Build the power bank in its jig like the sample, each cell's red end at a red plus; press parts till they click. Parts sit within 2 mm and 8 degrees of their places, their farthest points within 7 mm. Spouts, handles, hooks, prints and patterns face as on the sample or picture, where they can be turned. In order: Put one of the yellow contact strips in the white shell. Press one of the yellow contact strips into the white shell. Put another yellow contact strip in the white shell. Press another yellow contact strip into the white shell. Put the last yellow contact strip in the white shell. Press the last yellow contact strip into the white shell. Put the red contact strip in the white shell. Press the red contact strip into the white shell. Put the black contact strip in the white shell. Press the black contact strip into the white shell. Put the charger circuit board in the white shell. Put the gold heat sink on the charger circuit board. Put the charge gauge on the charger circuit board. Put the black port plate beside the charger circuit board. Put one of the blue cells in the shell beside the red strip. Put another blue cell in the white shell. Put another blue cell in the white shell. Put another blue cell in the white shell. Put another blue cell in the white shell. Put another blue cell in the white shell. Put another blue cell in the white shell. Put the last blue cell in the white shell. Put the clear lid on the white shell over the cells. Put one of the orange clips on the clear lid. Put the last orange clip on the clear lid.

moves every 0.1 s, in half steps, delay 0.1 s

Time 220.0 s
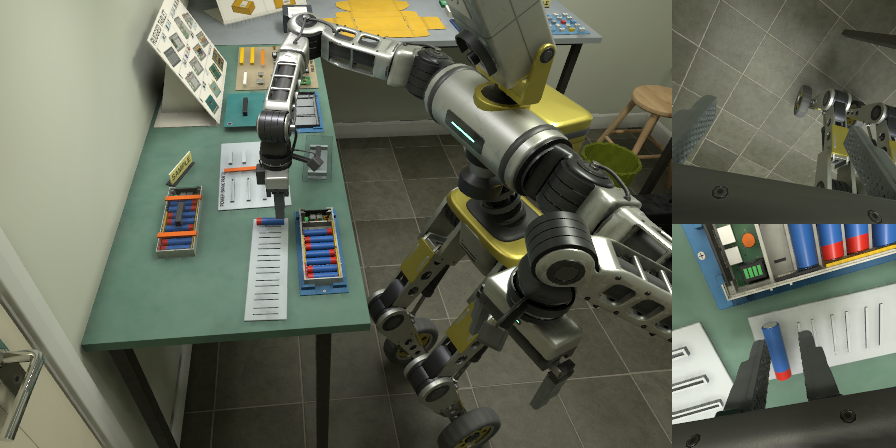C543 R469688463501600497507497400026e485615533 L559644339500600500454500589110e623621334

R477504507
hold
hold
R500500500
R500502500e500490496
R500516500e499498494
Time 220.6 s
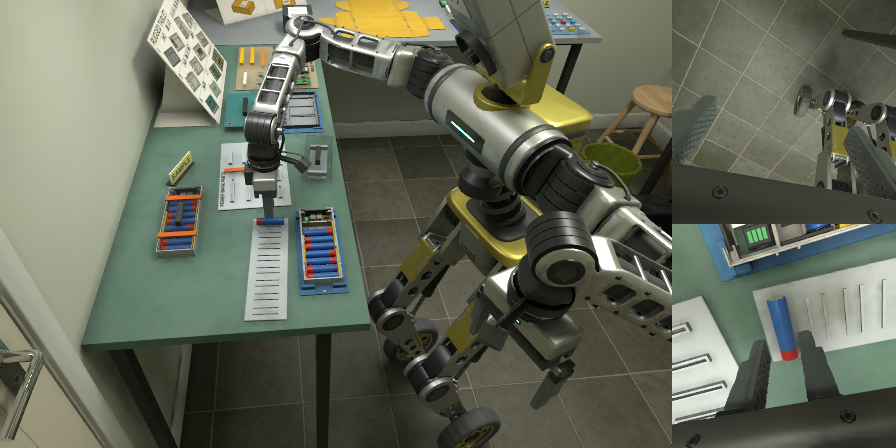C543 R466689464500600500506500400026e484615531 L559644339500600500454500589110e623621334

R500528500
R500530502
R500524500
R502520500
R500518500
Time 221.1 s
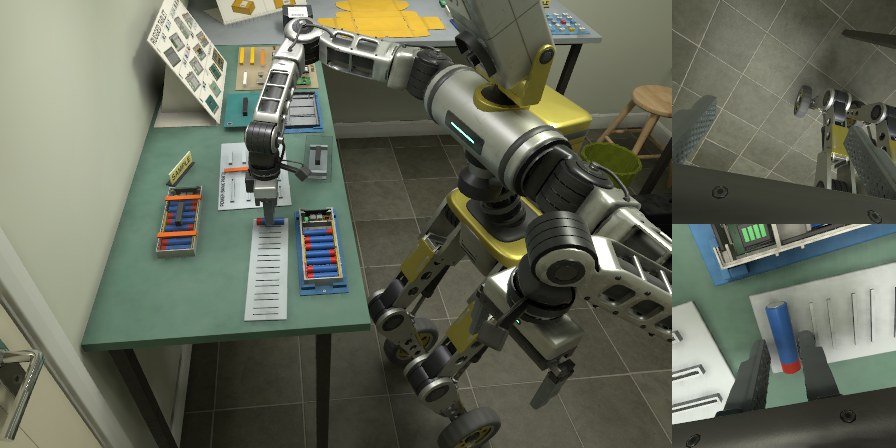C543 R466695464500600500506500400026e484617530 L559644339500600500454500589110e623621334

R500512500
hold
hold
R500500500500500500474
hold
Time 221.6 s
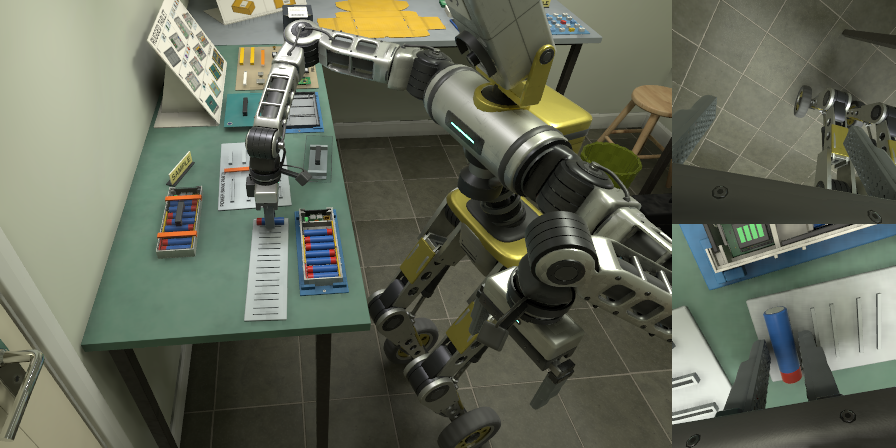C543 R466697464500600500506500400026e484618530 L559644339500600500454500589110e623621334

hold
hold
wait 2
R500488500
R500476500500498500500
R502458500500488500500
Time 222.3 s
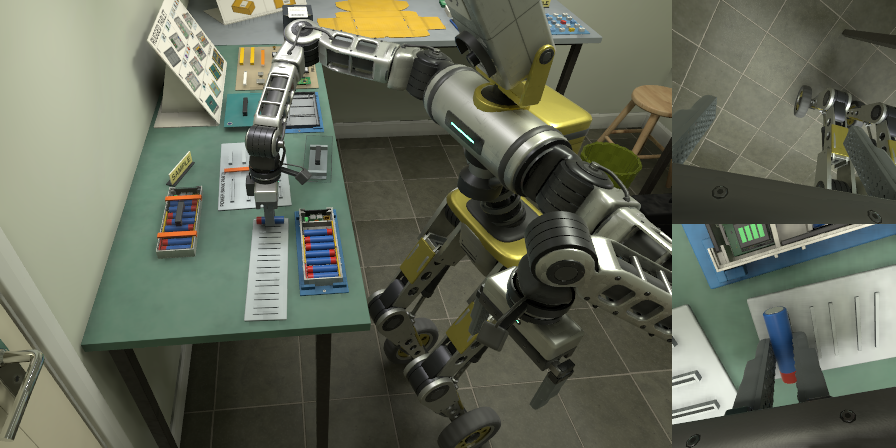C543 R466695464500600500507500400017e484617530 L559644339500600500454500589110e623621334

R506448499500474500500
R512458497498450500500
R516476498498426500500
R517488496498416500500
R516494498498416502500e502496502
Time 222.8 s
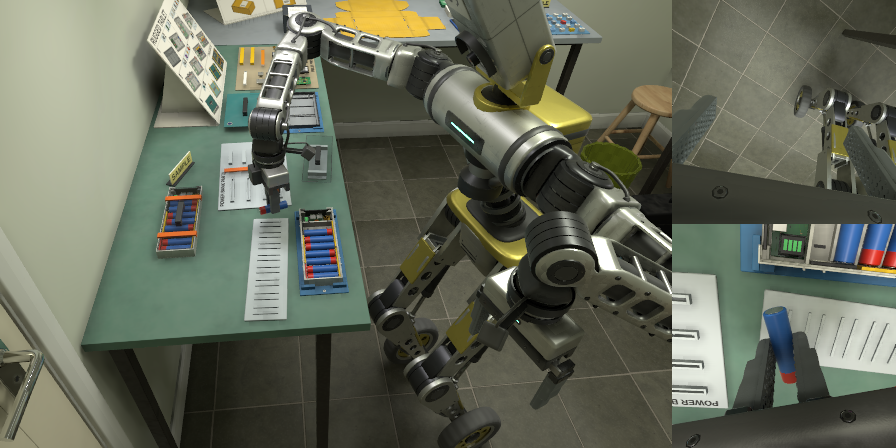C543 R469686464500600499556499417017e485614533 L559644339500600500454500589110e623621334

R518498498498416502500e503498508
R518500498498416502500e502502504
R518502498498416502500e502502504
R517500496496416502500e502498502
R519500496498416502500e501504506
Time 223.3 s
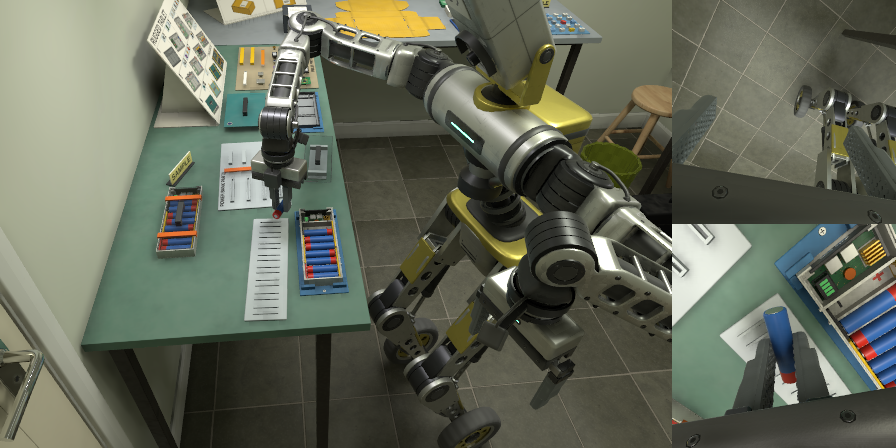C543 R474686463500600496599499483017e486614534 L559644339500600500454500589110e623621334

R518502498498416504500e502506504
R518502498498416504500e502502504
R521500496498416504500e501504506
R523502497498416504500e501502506
R523504497498416504500e500502500
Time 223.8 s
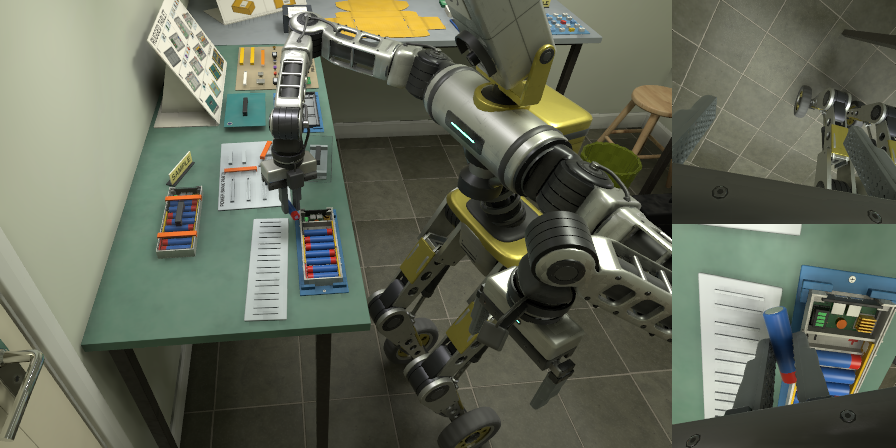C543 R480686462500600494581503559017e486615535 L559644339500600500454500589110e623621334

R525504497498416504500e500504500
R529504495498416504500e500502502
R533506496495416505500e500504498
R537508494495418505500e500502500
R541512495497432506500
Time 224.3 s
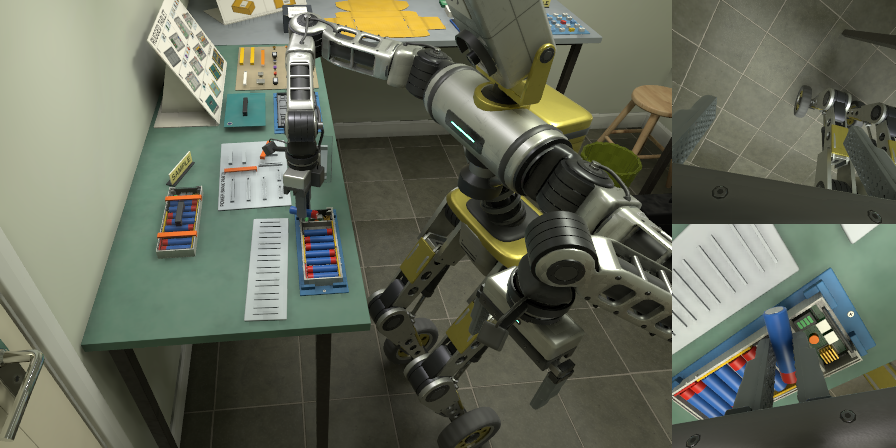C543 R487687461501600492522508597017e486615535 L559644339500600500454500589110e623621334

R541512495500448504500
R527508497500470502500
hold
hold
hold
R500504500
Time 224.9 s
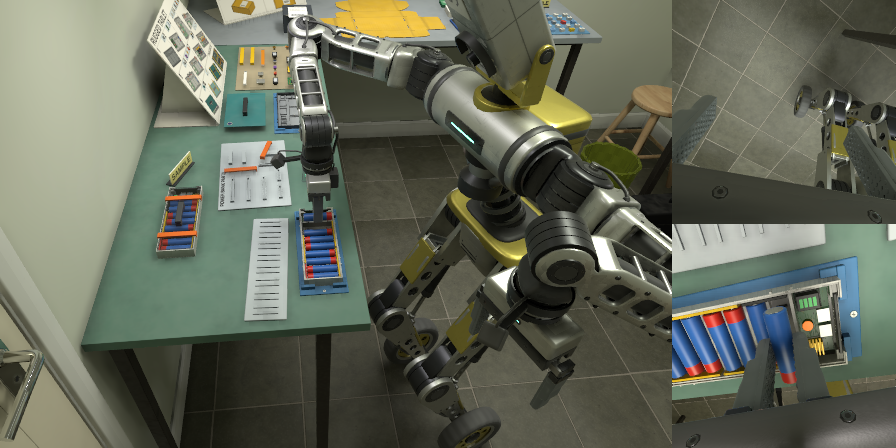C543 R494690460501600491489509599017e485616534 L559644339500600500454500589110e623621334

R498510500500500502500
R498516500
R500518500
R500516500
R500514500
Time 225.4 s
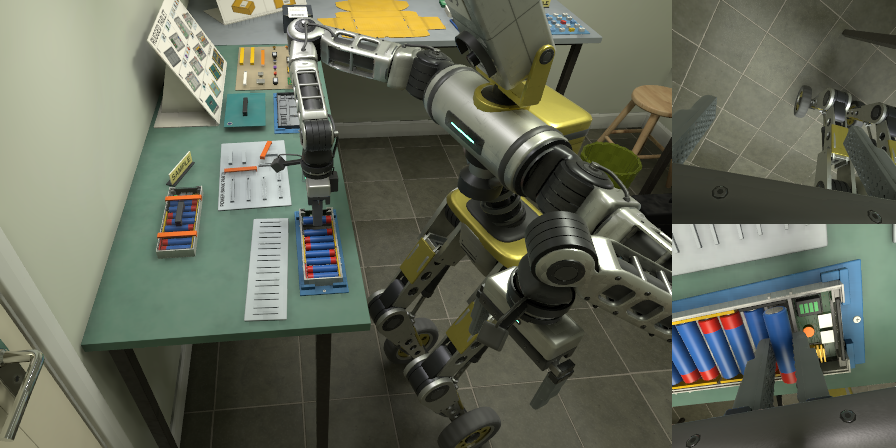C543 R494693460500600491489509599017e485618534 L559644339500600500454500589110e623621334

R500508500
hold
hold
R500500500500500500510
R500500500500500500505
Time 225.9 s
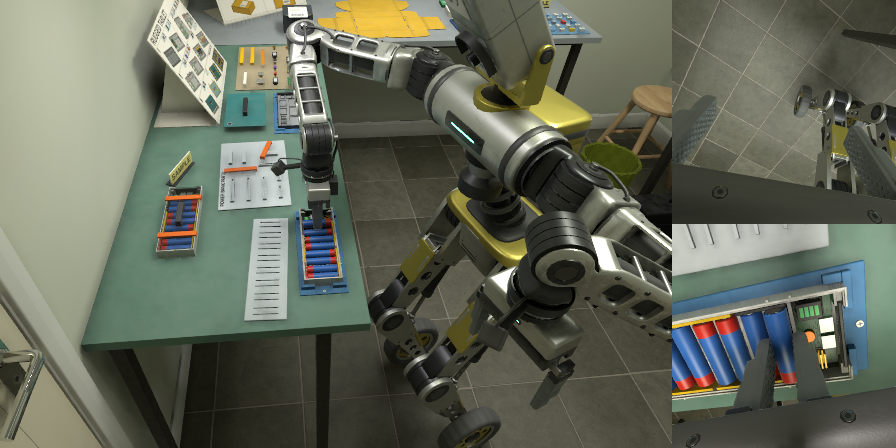C543 R493695460500600491489509599017e485619533 L559644339500600500454500589110e623621334

hold
hold
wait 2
R500490500
R500480502
R500466518
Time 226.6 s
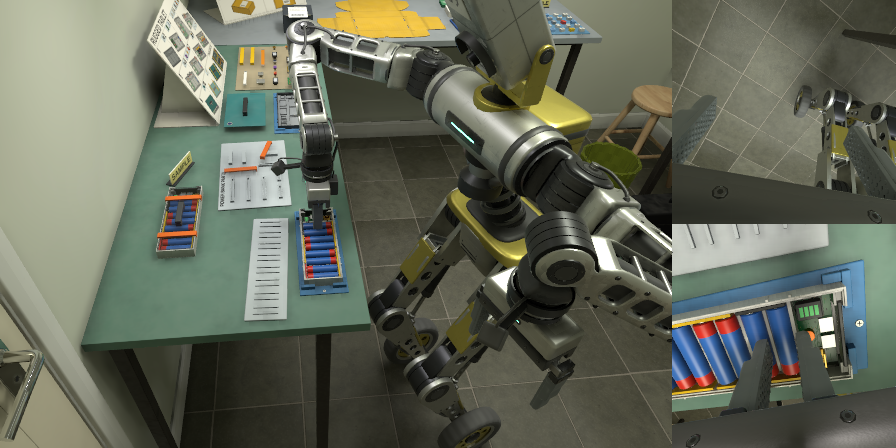C543 R493694460500600491489509599022e485619534 L559644339500600500454500589110e623621334

R499458540500502498540
R498470580503504494540
R496490616505506493540
R497498631505506491526
R498498633507506491500
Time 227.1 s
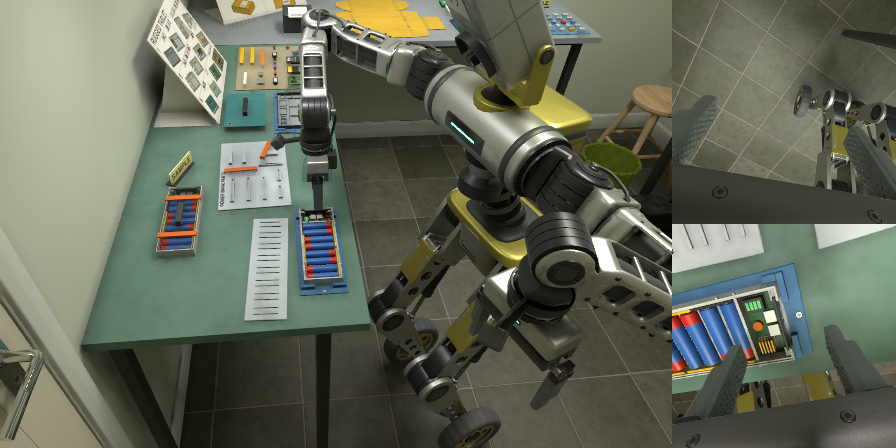C543 R493686477503600493492507599068e495618552 L559644339500600500454500589110e623621334

R498500633507506493500
R496500632507506493500
R496500632507506493500
R497500627507506493500e602534540
R498500600507504493500
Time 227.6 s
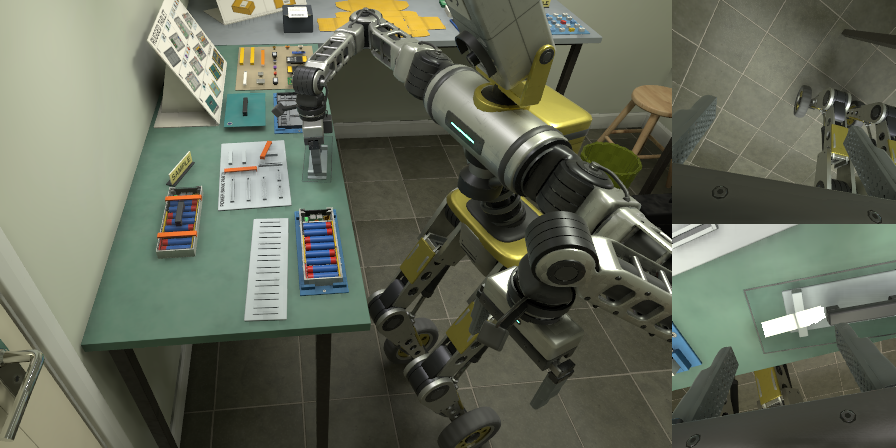C543 R493686513510599497498503600084e526626575 L559644339500600500454500589110e623621334

R498500566505502495500
R498500534
R499500512
hold
hold
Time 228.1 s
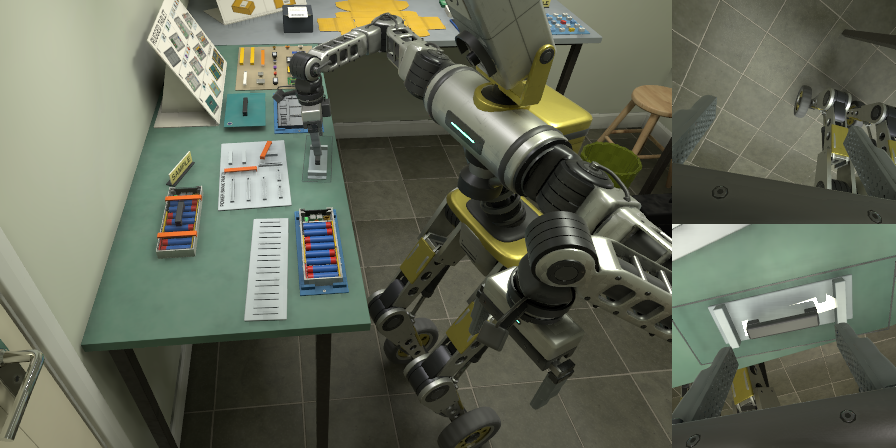C543 R493686529514599499501501600084e537630579 L559644339500600500454500589110e623621334

R498516500
R498532500
R500534500
R500526500500500502500
R500520500
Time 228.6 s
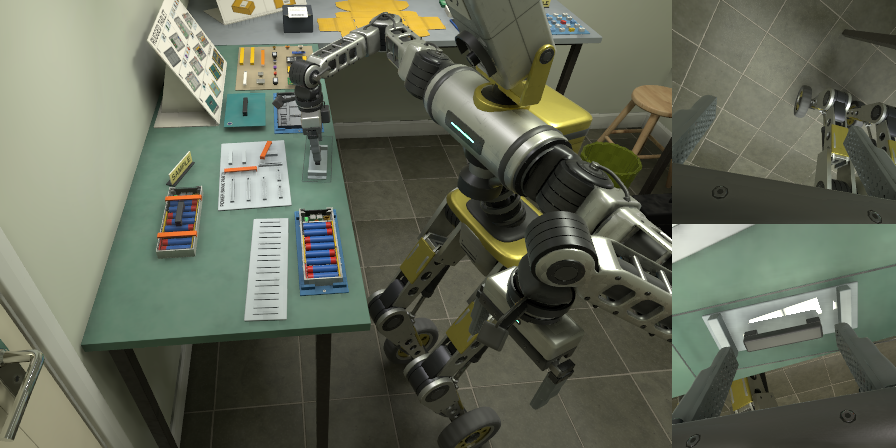C543 R492691529514599500501500600084e537629578 L559644339500600500454500589110e623621334

R500518500
R500512500
hold
hold
R500500500500500500460
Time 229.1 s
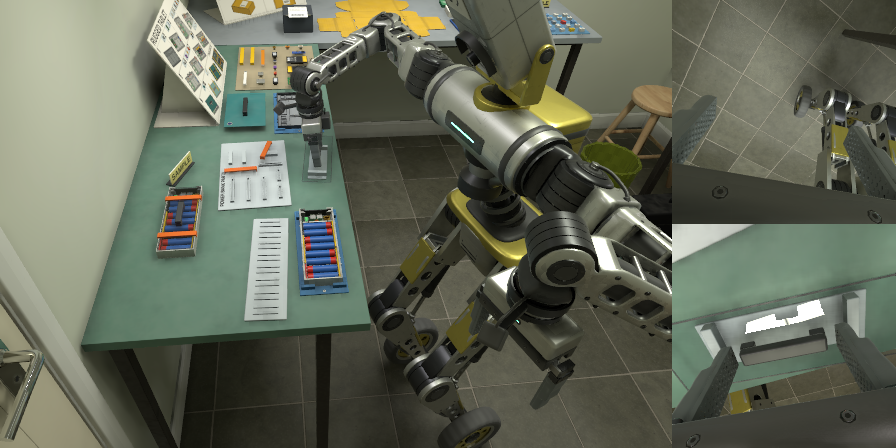C543 R492695529514599499501500600084e536629578 L559644339500600500454500589110e623621334

R500500500500500500460
R500500500500500500460
R500500500500500500490
R500500500500500500490
R500500500500500500490
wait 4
R500488500
R500476498
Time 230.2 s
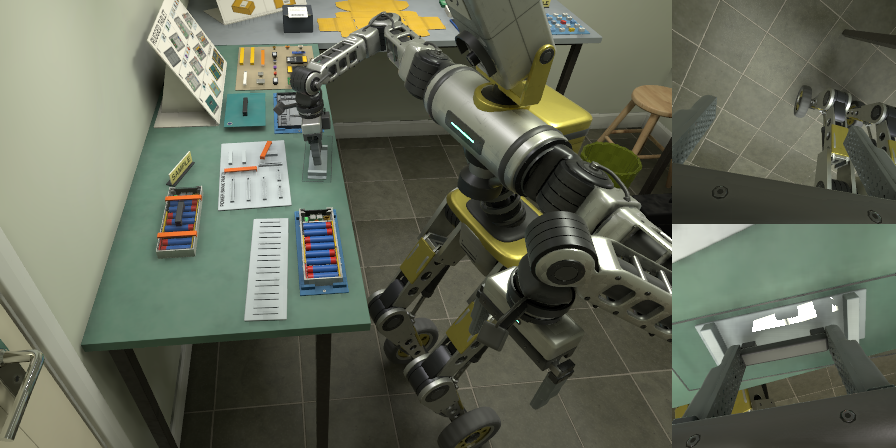C543 R492695529514599499501501600069e536629578 L559644339500600500454500589110e623621334

R501460492
R501452478
R501468440502498500500
R504488402502496500500
R506500384500494498500
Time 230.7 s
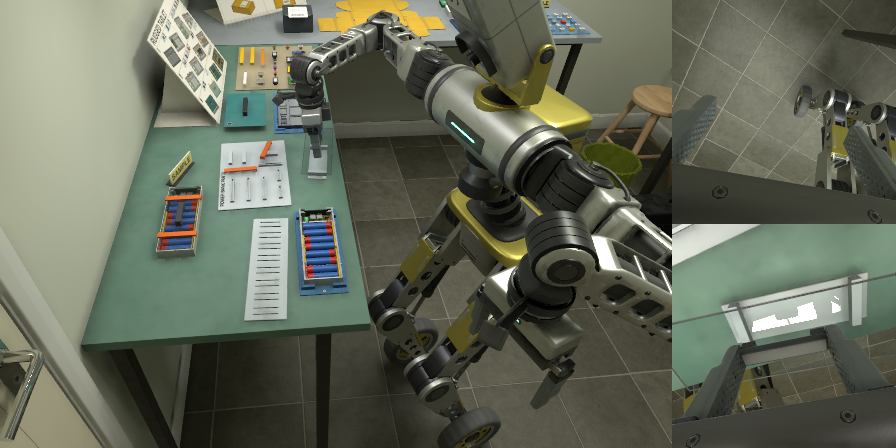C543 R493686522513599500500500600069e532628577 L559644339500600500454500589110e623621334

R506502384
R506502384498496500500e394464425
R506502382498496500500e398462413
R504502382498496500500e405468398
R504504382498496500500
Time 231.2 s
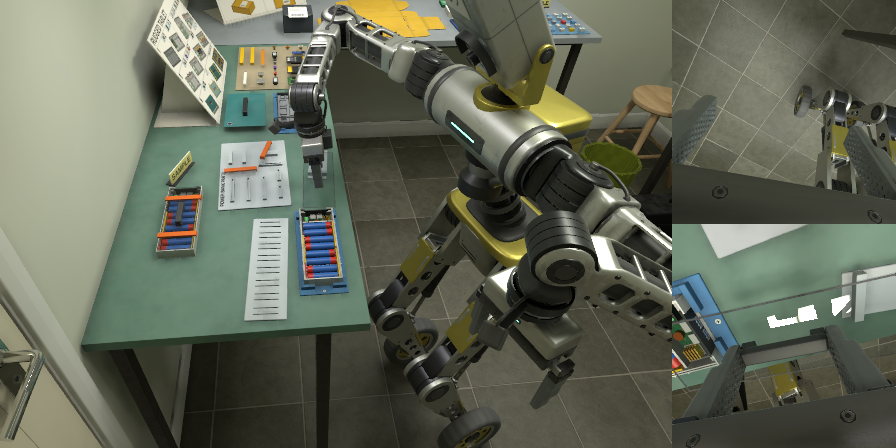C543 R494686490514599501496499600069e502618559 L559644339500600500454500589110e623621334

R504504384498496500500
R504502384498496500500
R504502386498496500500e456494380
R503502392498496500500e469494388
R502500418498496502500
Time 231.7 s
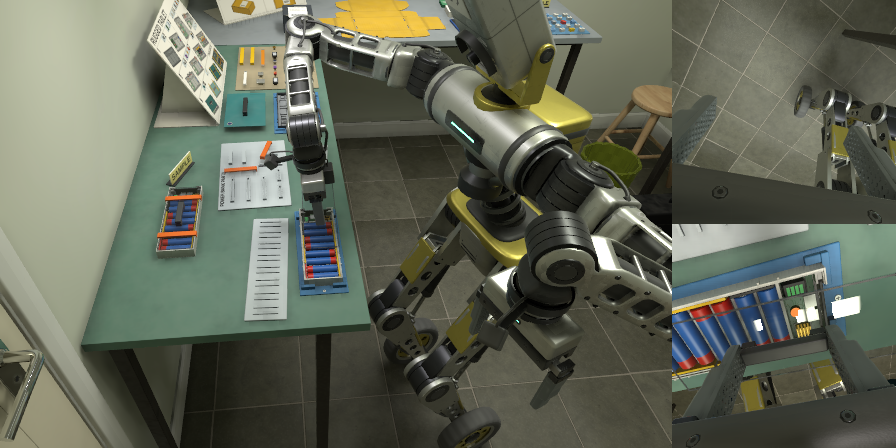C543 R495687459514599502491499600069e483615528 L559644339500600500454500589110e623621334

R502500448
R501500476
R499500492
hold
hold
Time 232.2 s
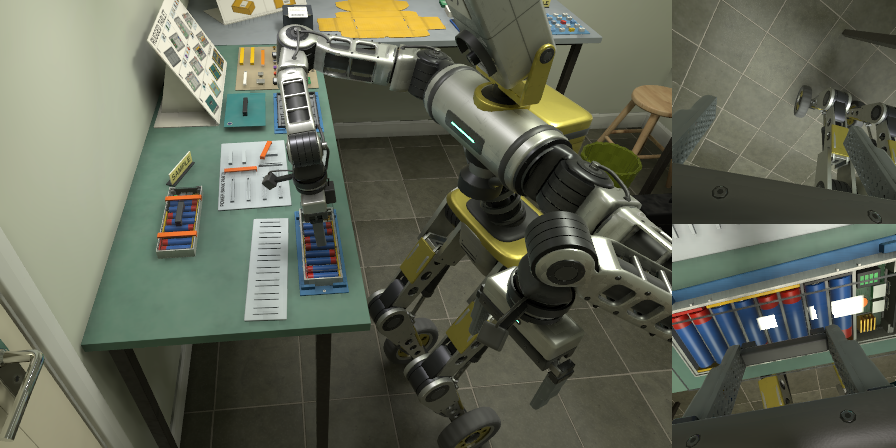C543 R495687446513599501490500599069e481615514 L559644339500600500454500589110e623621334

R500506502500498500500
R500514502
R500518500
R498518500
R498514500
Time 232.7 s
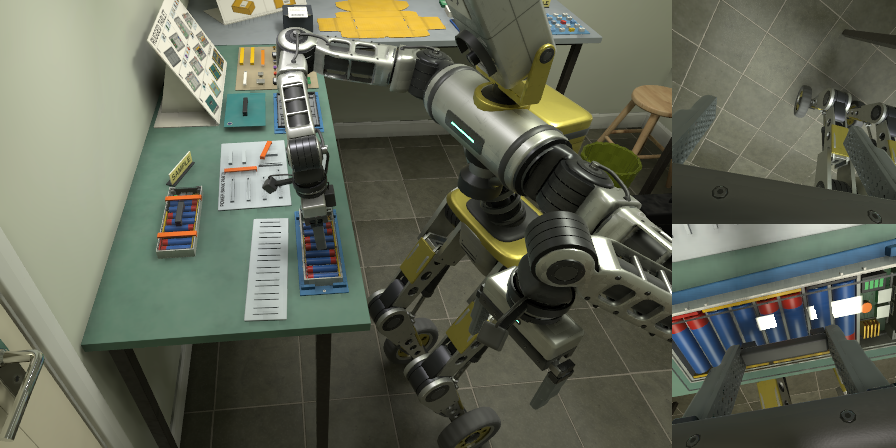C543 R496690446514599501489500599069e480616514 L559644339500600500454500589110e623621334

R500512500
R500510500
R500508500
hold
hold
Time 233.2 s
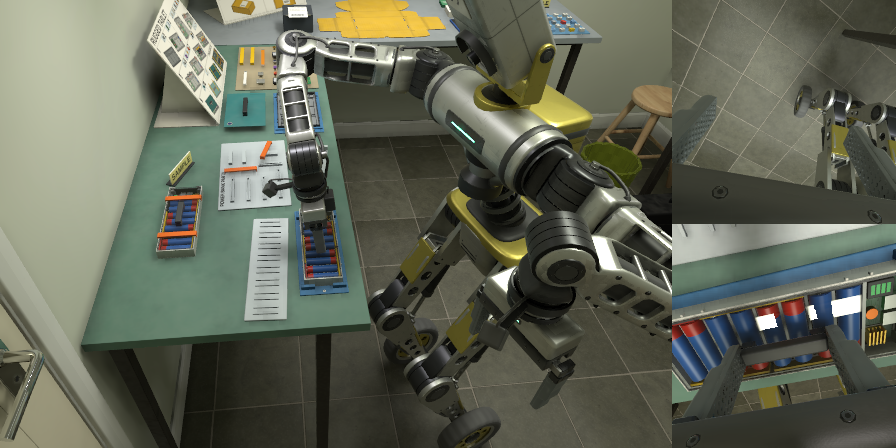C543 R495692446514599501489501599069e480617514 L559644339500600500454500589110e623621334

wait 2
R500510500
R500516500
R500522500
R500526502
R500516502
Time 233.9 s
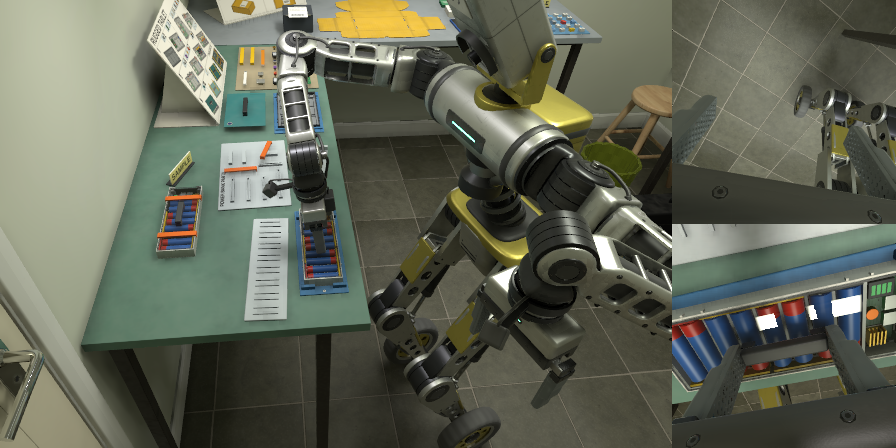C543 R495692446514599501489501599069e480618514 L559644339500600500454500589110e623621334

R500508500
R500500500
R500496500
hold
hold
hold
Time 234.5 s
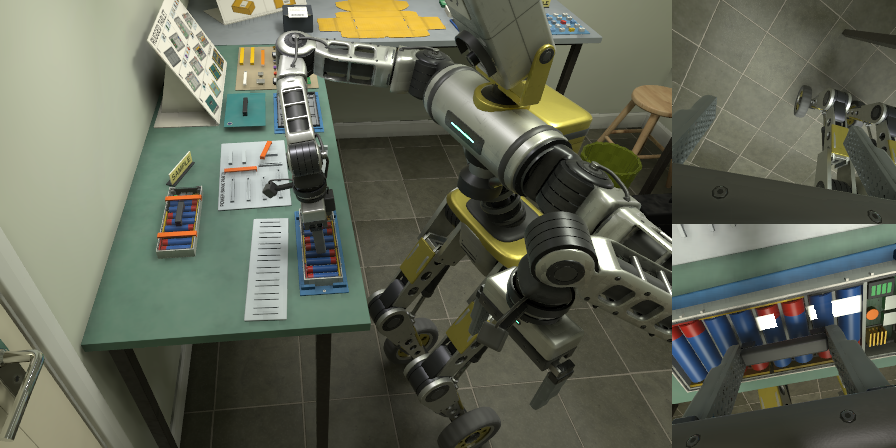C543 R495692446514599501489500599069e480618514 L559644339500600500454500589110e623621334

R500496500
hold
hold
R500498500
R500500500500500500510
R500500500500500500509
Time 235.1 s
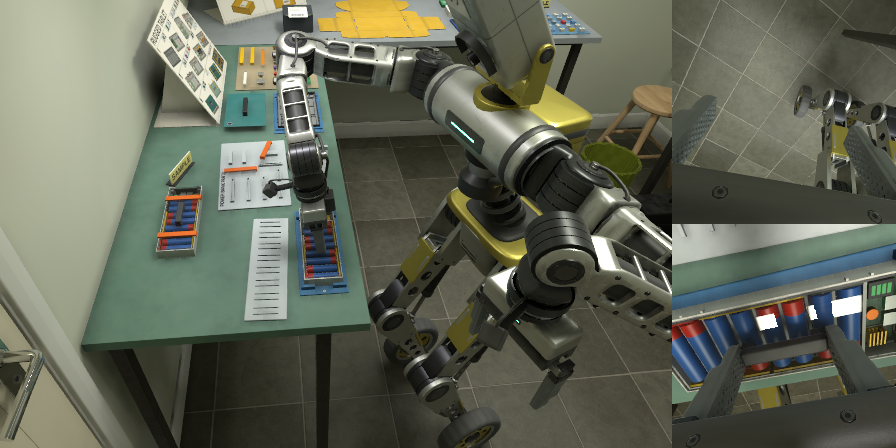C543 R495692446514599501489500599069e480618514 L559644339500600500454500589110e623621334

hold
hold
hold
hold
R500488500
R498476502
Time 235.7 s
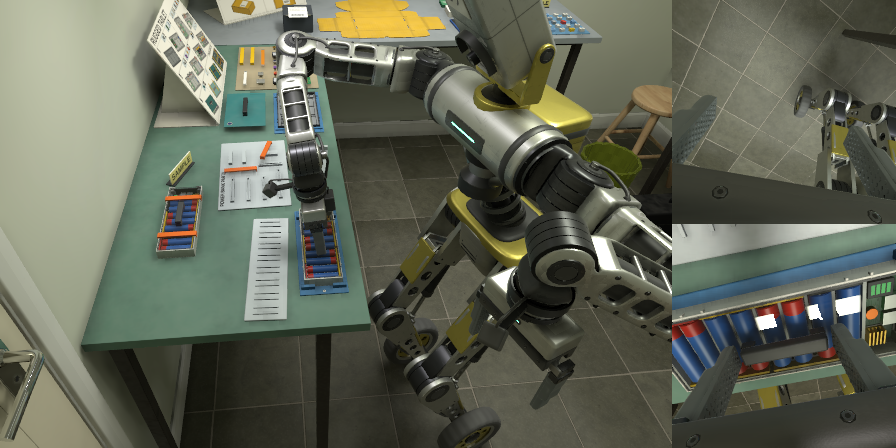C543 R495692446514599501489500599078e480618514 L559644339500600500454500589110e623621334

R491464511502506500500
R481462526502516500522
R457476553504536502500e513478560
R438494581505552505500
R429502592507560507500
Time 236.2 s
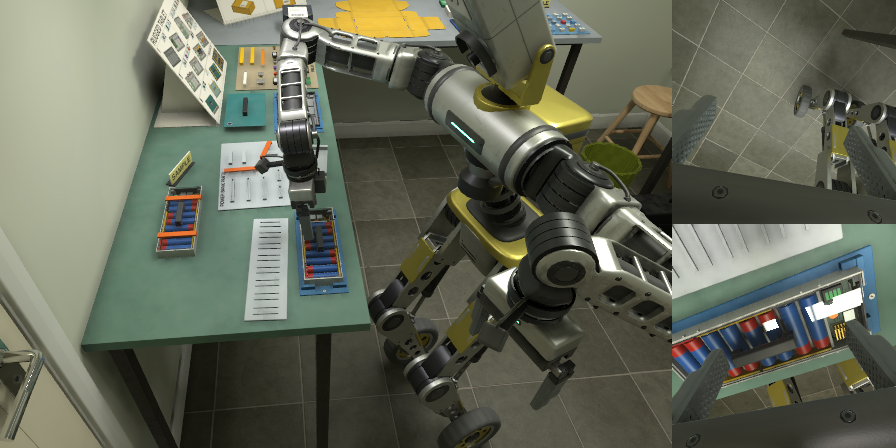C543 R488684454512599501509498600100e482613522 L559644339500600500454500589110e623621334

R426504594507560507500
R427502592505560507500
R427502592505560507500
R427502592505560507500e532506556
R427502592503560506500e531504548
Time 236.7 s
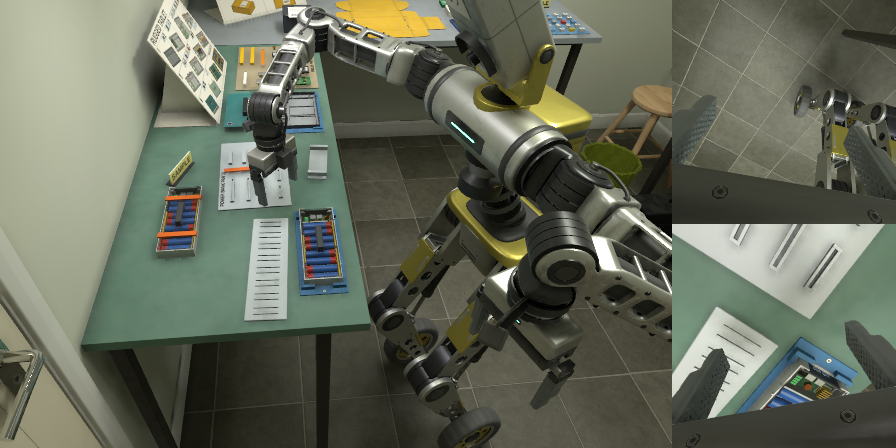C543 R468685480507600501562495578100e490615544 L559644339500600500454500589110e623621334

R427502592503560506500e529504542
R427504592503560506500
R427508592501556506500
R429512588501552506500
R443516572502538504500
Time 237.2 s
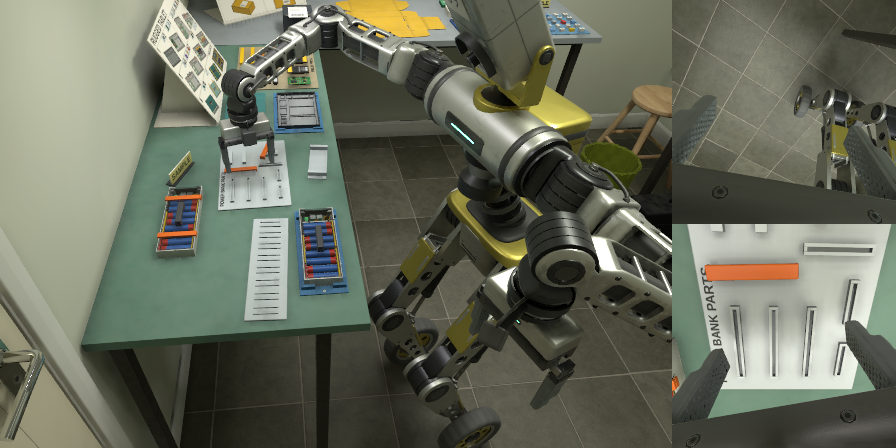C543 R446687508501600500596499528100e499618555 L559644339500600500454500589110e623621334

R460516550500524502500
R479508524500512502500
hold
R500500500
hold
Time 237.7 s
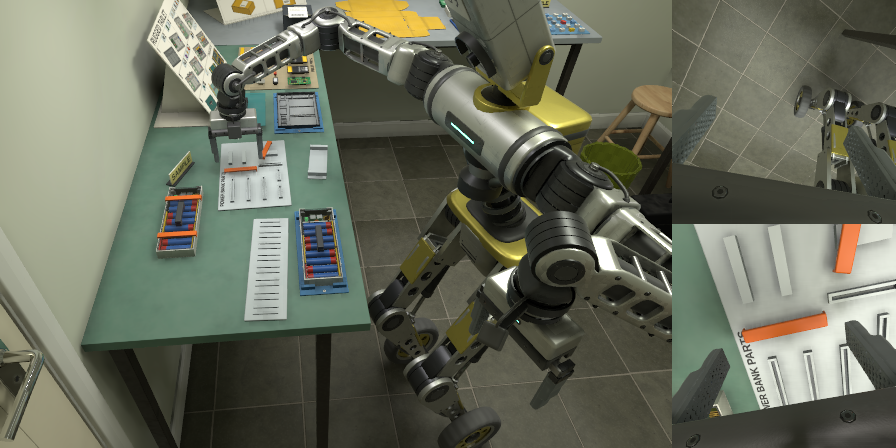C543 R441689515500600500599500517100e499619556 L559644339500600500454500589110e623621334

R500502500
R500516500
R500532500502498502500
R500534500
R502530500
R500524502
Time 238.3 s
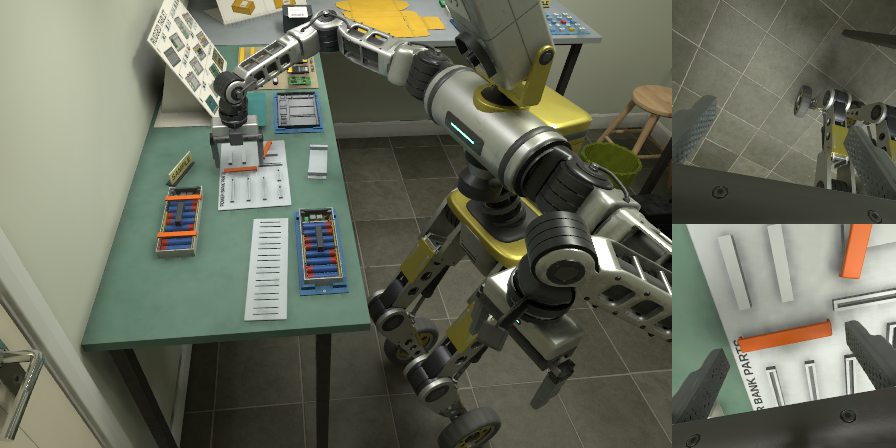C543 R441694515499600501598501518100e498620555 L559644339500600500454500589110e623621334

R500518502
R500510500
Re498496498
hold
hold
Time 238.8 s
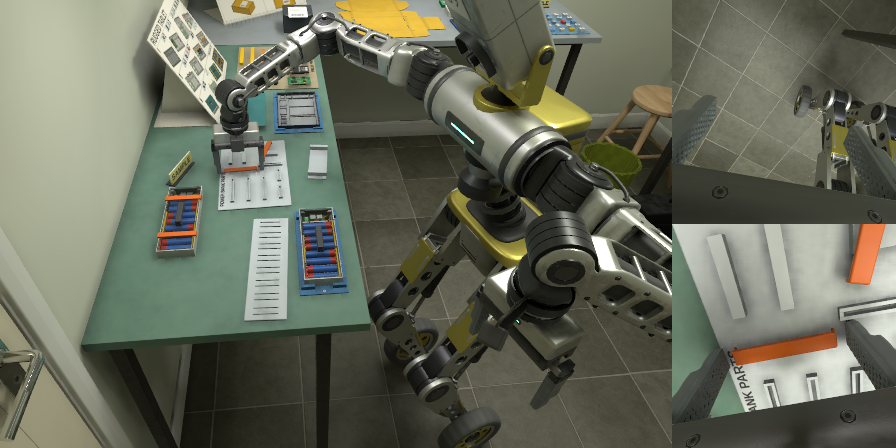C543 R441698515499600501598501518100e498621555 L559644339500600500454500589110e623621334

hold
R500500500500500500460
R500500500500500500460
R500500500500500500460
R500500500500500500490
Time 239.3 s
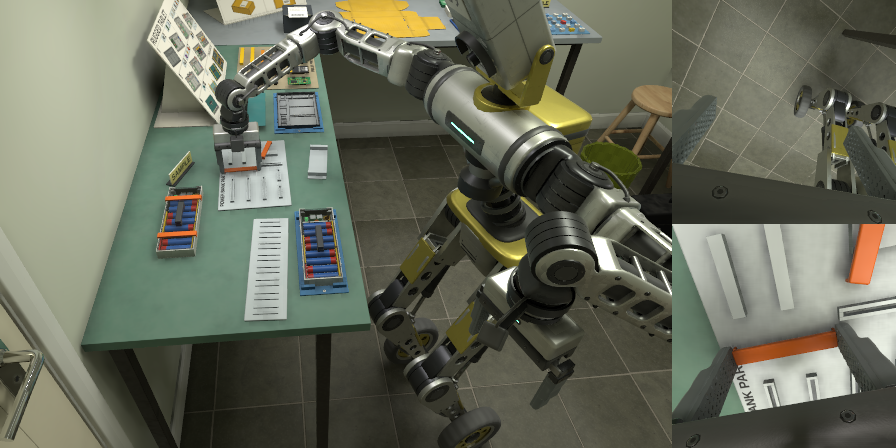C543 R441698515499600501598501518085e498621555 L559644339500600500454500589110e623621334

R500500500500500500490
R500500500500500500490
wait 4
R500488500
R500474500
R500454496
R507442489
R527450457504502500500
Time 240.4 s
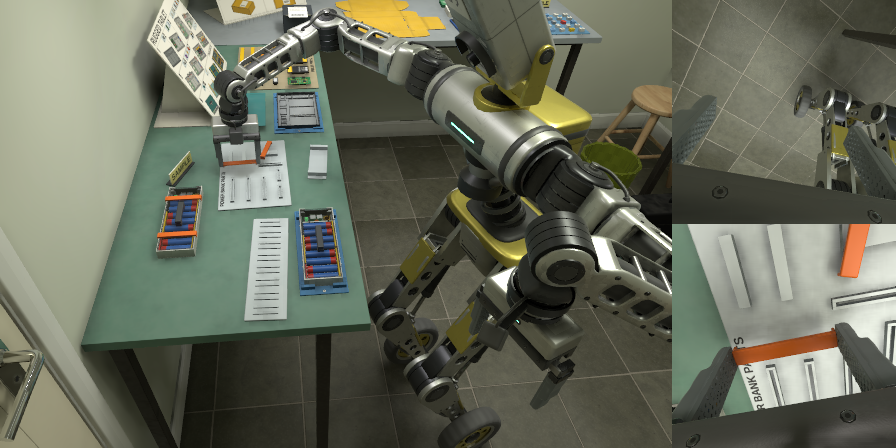C543 R441691515499600501598501518085e498619556 L559644339500600500454500589110e623621334

R549468423506502499500
R562486405506502499500e476478467
R567496397506502499500
R569500395506502497500
R569502395506504497500
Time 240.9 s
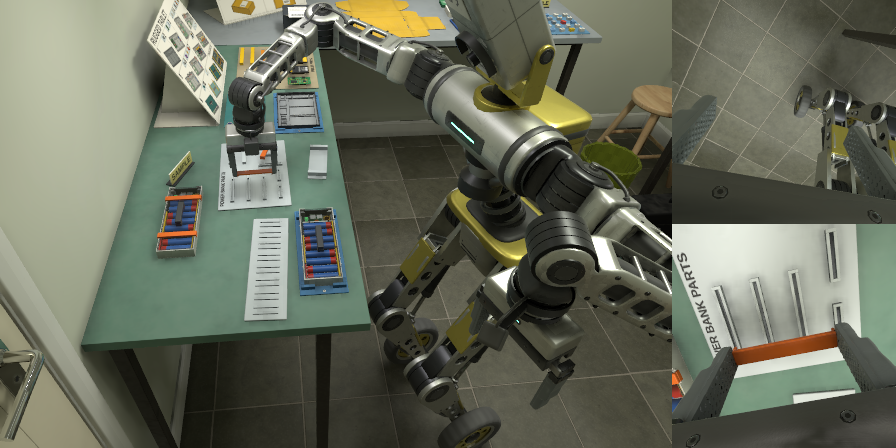C543 R456685492499600507599500516085e494614550 L559644339500600500454500589110e623621334

R569500397506504499500
R569500397506502499500e464482415
R567500395506502497500
R567500395506504499500
R567502397506504499500
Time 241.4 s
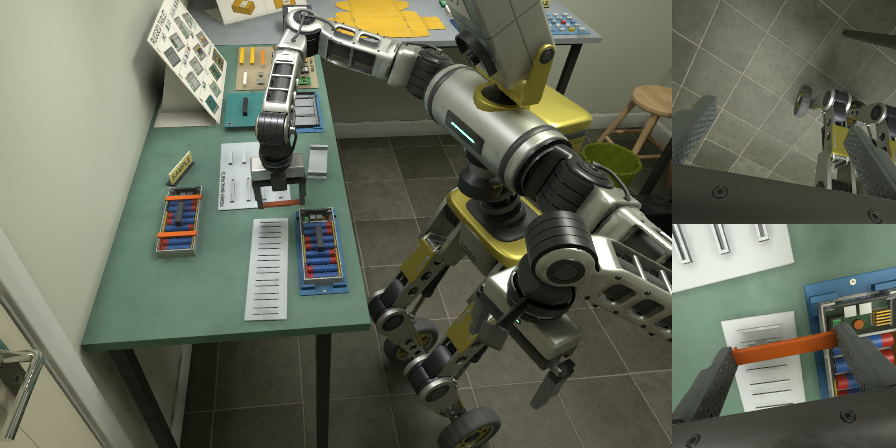C543 R475685463501599514599497513085e484611527 L559644339500600500454500589110e623621334

R569502397504502498500
R567508395504502498500e498502383
R564516401504502498500e508504382
R554520420504502498500e511516405
R537520442e512516431
